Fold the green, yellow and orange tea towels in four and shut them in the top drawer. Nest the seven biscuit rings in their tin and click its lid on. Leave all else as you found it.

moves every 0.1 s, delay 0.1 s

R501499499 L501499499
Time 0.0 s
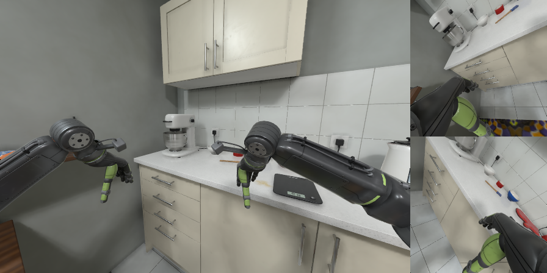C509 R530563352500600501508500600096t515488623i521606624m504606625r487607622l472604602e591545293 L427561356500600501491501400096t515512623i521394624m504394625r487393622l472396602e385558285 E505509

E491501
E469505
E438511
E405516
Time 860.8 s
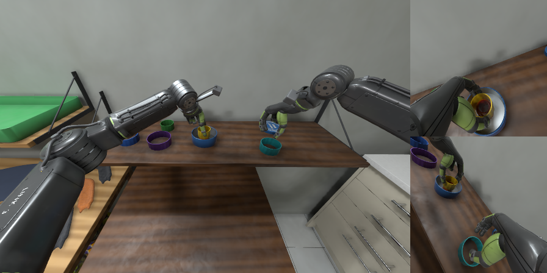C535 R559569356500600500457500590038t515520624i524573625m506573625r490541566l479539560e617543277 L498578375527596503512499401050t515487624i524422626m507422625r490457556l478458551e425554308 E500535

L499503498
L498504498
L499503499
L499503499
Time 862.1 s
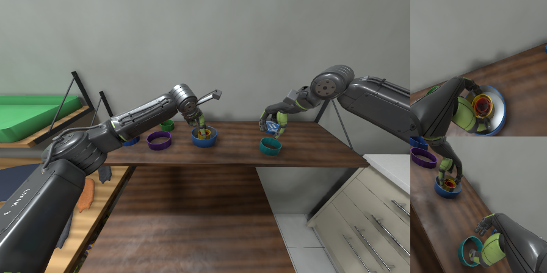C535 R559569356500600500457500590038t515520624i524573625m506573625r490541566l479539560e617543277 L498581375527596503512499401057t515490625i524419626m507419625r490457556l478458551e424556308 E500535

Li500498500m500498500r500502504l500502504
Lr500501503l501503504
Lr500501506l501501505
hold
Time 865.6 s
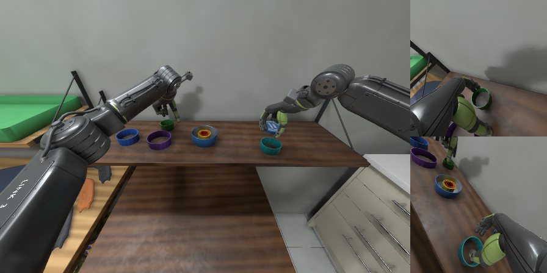C535 R559569356500600500457500590038t515520624i524573625m506573625r490541566l479539560e617543277 L459574395513598514576499435088t515505625i524402626m507402625r490460566l478460559e430546308 E500535

L482503508500491501500
L486502505500493501500
L492500502
L497499499500499500500
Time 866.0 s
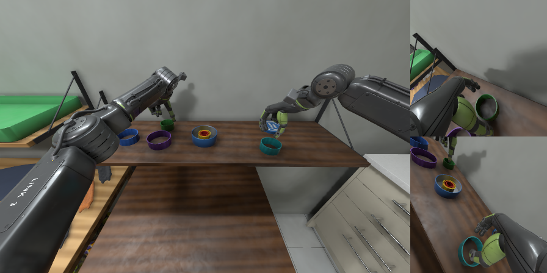C535 R559569356500600500457500590038t515520624i524573625m506573625r490541566l479539560e617543277 L452575399510598515584500445088t515505625i524402626m507402625r490460566l478460559e435546309 E500535

L498499498
hold
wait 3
L499500497
hold
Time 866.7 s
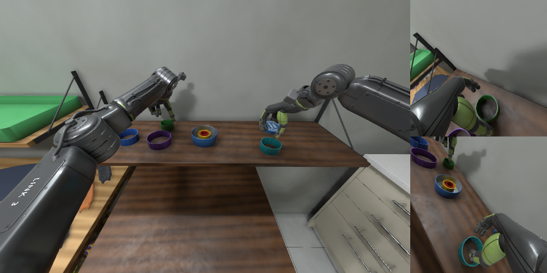C535 R559569356500600500457500590038t515520624i524573625m506573625r490541566l479539560e617543277 L452575399510598515584500446088t515505625i524402626m507402625r490460566l478460559e436546309 E500535

hold
L499499498
hold
L499502499
L498508501
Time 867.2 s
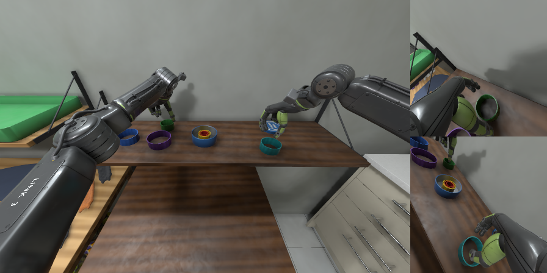C535 R559569356500600500457500590038t515520624i524573625m506573625r490541566l479539560e617543277 L452575399510598515584500446088t515505625i524402626m507402625r490460566l478460559e436546309 E500535

L497513501500500501500
L497514501
L498514500500500500500
L498514498
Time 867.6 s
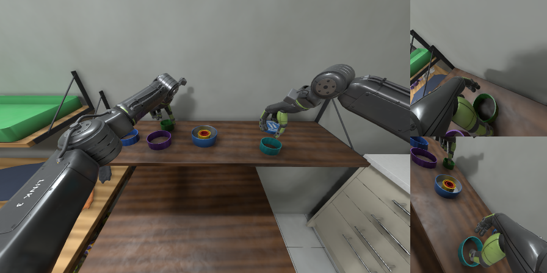C535 R559569356500600500457500590038t515520624i524573625m506573625r490541566l479539560e617543277 L451581400509598515584500446088t515505625i524402626m507402625r490460566l478460559e436549309 E500535

L499510498
L499504498
hold
hold
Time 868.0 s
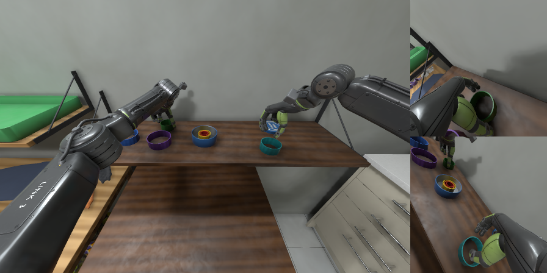C535 R559569356500600500457500590038t515520624i524573625m506573625r490541566l479539560e617542277 L451585400509598515584500446088t515505625i524402626m507402625r490460566l478460559e435551309 E500535

hold
Lt500496500i500504500m500506500
hold
Lt500496500i500503500m500505501
Lt500496500i500503500m500505501
Lt500496500i500503500m500505500
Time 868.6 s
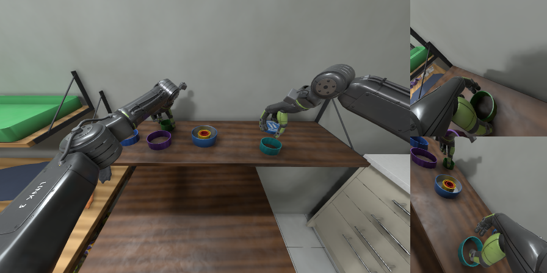C535 R559569356500600500457500590038t515520624i524573625m506573625r490541566l479539560e617543277 L451585400509598515584500446079t515501625i524406626m507407625r490460566l478460559e435551309 E500535

Lt500496500i500503500m500505500
Lt500496500i500503500m500505500
Lt500496500i500503500m500505500
Lt500496500i500503500m500505500
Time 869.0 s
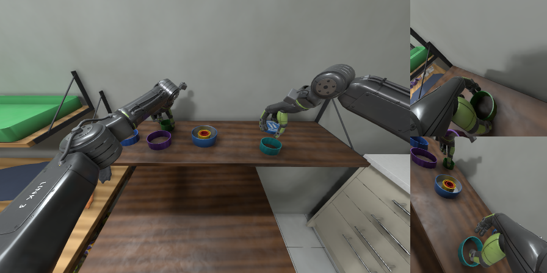C535 R559569356500600500457500590038t515520624i524573625m506573625r490541566l479539560e617543277 L451585400509598515584500446069t515496625i524410626m507414626r490460566l478460559e435551309 E500535

Lt500496500i500503500m500505500
Lt500501500i500504500m500500499
hold
Li500504500
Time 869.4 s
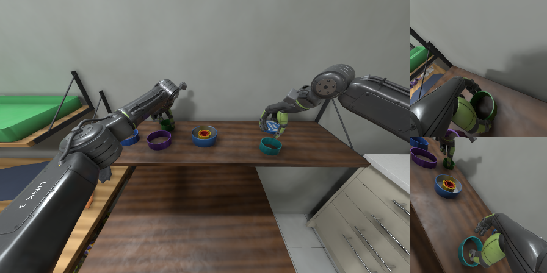C535 R559569356500600500457500590038t515520624i524573625m506573625r490541566l479539560e617543277 L451585400509598515584500446064t515495625i524415626m507416625r490460566l478460559e435551309 E500535

Li500504500
Li500504500
Lt500496500i500500499m500502500
Lt500490500i499501500m500504500r500500498l501500498
Li499502500r500500497
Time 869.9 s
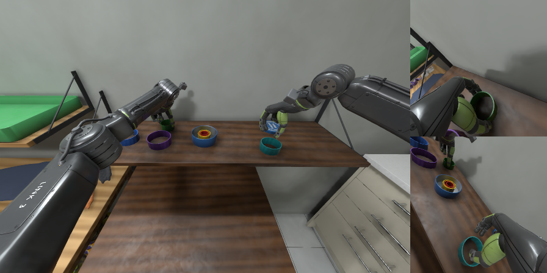C535 R559569356500600500457500590038t515520624i524573625m506573625r490541566l479539560e617543277 L451585400509598515584500446063t515495625i524417625m507417625r490460566l478460559e435551309 E500535

Lt500491500i500505500m500505500l501500497
Li500506500r500500497
Lr500500497l500500498
Ll500500498
Lr500500497l500500498
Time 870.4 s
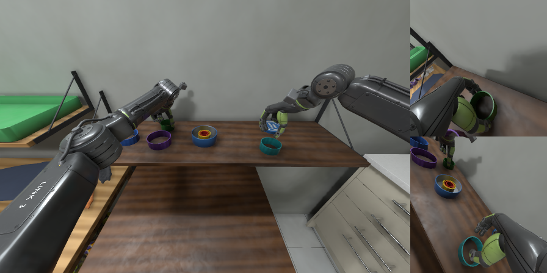C535 R559569356500600500457500590038t515520624i524573625m506573625r490541566l479539560e617543277 L451585400509598515584500446061t515493625i524417626m507417625r490460561l479460556e435551309 E500535

hold
Lt501491500r500499497l500499498
hold
hold
Lr499499499l500499499
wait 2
L499493498r500499499l500500499e505493501
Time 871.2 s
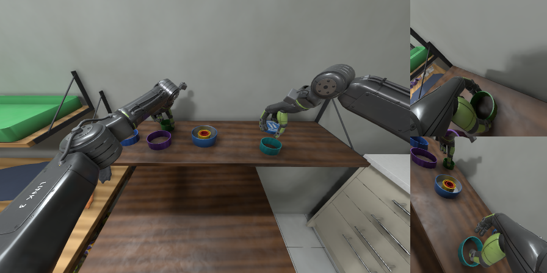C535 R559569356500600500457500590038t515520624i524573625m506573625r490541566l479539560e617543277 L451585400509598515584500446061t515494625i524417626m507418625r490458557l478459552e435551309 E500535

L499486497
L500478496
L502476495500501500500
L509477492500504500500
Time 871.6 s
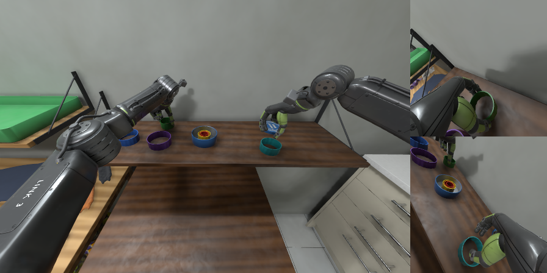C535 R559569356500600500457500590038t515520624i524573625m506573625r490541566l479539560e617543277 L451580400509598515584500446061t515494625i524417626m507418625r490458556l478459551e435548309 E500535

L515482489500508500500
L518489487500510500500
L520493487500511500500
L521495488500511499500
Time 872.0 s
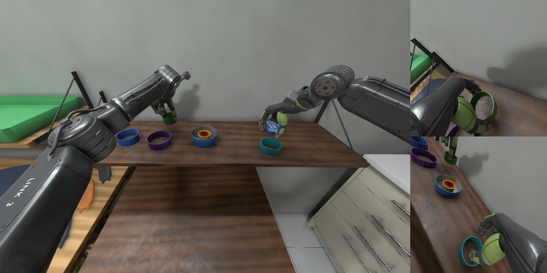C535 R559569356500600500457500590038t515520624i524573625m506573625r490541566l479539560e617543277 L457573396510598514578501438061t515494625i524417626m507418625r490458556l478459551e433545309 E500535

L520495488499511499500
L520495487499511500500
L520495487500511500500e498497499
L521495487500511499500
